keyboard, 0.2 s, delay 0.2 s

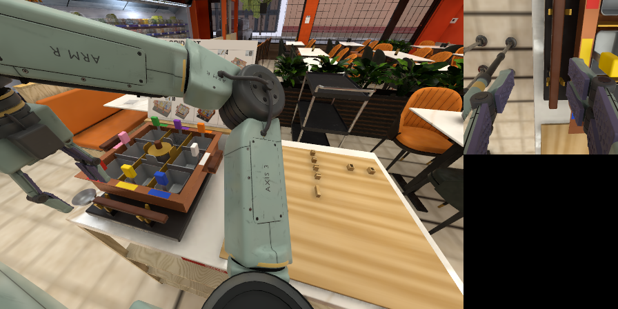R -284 235 177, 2 100 4, 25 -5 97, 57. Base. Camera 1344, 0 65 76, 100 0 0

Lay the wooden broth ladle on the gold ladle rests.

> a1 r10 s5 z43
